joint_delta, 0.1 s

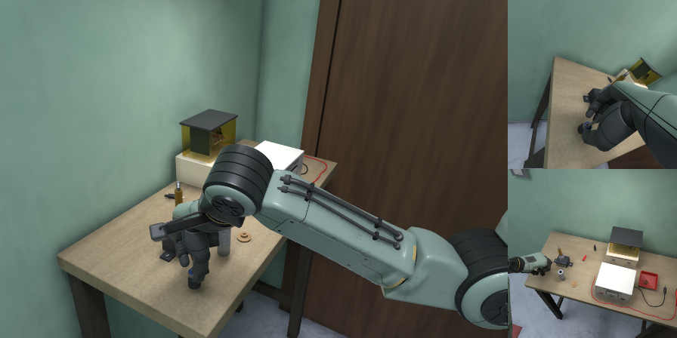R joints -26 24 90 -31 -92 50, 669 186 53, 0 0 -100, 85 -52 0, 25, tips 19 34 148, 31 78 150, 8 79 150, -13 48 79. Torso joints 667. Camera 359 542 484, 44 -77 -45, -85 -52 6

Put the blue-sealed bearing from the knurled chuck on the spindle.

R500494490500516509501t500500500i500500500m500501500r500500499
